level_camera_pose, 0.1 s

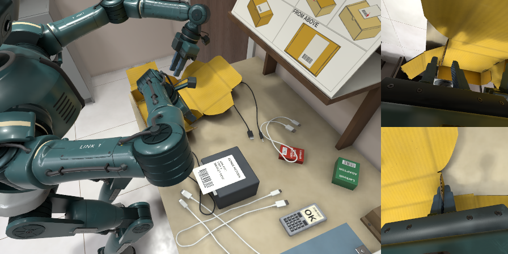R -42 585 553, 45 87 20, 41 0 -91, 2. L -99 536 746, -48 85 -23, 41 -1 -91, 30. Base. Camera 624, -6 75 66, 100 8 0
R490646388545587520541500409002 L475634437452585477541499409030 B500500500

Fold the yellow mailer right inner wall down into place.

R489646388549584522541499409000 L475634436449583476541499409030
